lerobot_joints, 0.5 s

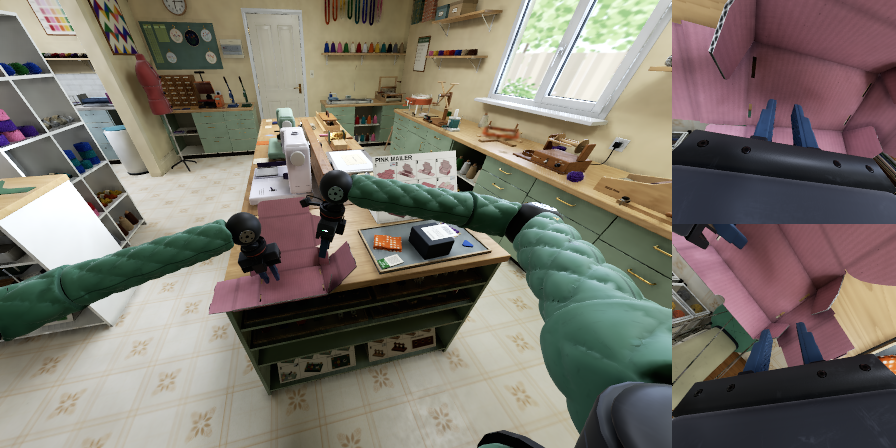R joints 73 46 -74 121 86 -89 9, 647 -112 148, -3 19 -98, 90 -43 -11, 35. L joints 69 41 -80 116 77 -83 71, 660 61 52, -1 -18 -98, -3 -98 18, 23. Torso joints 686. Base. Head -14 36. Camera 149 -23 620, 78 -20 -60, -24 -97 0
{"right_j1.pos": 72.6, "right_j2.pos": 46.2, "right_j3.pos": -73.8, "right_j4.pos": 120.7, "right_j5.pos": 85.6, "right_j6.pos": -89.1, "right_j7.pos": 8.6, "right_grip.pos": 32, "left_j1.pos": 69.0, "left_j2.pos": 41.0, "left_j3.pos": -80.3, "left_j4.pos": 116.4, "left_j5.pos": 76.8, "left_j6.pos": -82.8, "left_j7.pos": 71.5, "left_grip.pos": 21, "t1.pos": 686.3, "forward.pos": 0.0, "left.pos": 0.0, "turn_left.pos": 0.0, "pan.pos": -14.0, "tilt.pos": 36.1}

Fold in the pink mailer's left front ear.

{"right_j1.pos": 74.2, "right_j2.pos": 35.1, "right_j3.pos": -82.3, "right_j4.pos": 114.0, "right_j5.pos": 77.4, "right_j6.pos": -93.3, "right_j7.pos": -9.1, "right_grip.pos": 58, "left_j1.pos": 57.5, "left_j2.pos": 58.5, "left_j3.pos": -71.1, "left_j4.pos": 120.9, "left_j5.pos": 92.6, "left_j6.pos": -59.8, "left_j7.pos": 51.5, "left_grip.pos": 0, "t1.pos": 685.9, "forward.pos": 0.0, "left.pos": -0.1, "turn_left.pos": -0.1, "pan.pos": -14.1, "tilt.pos": 35.9}
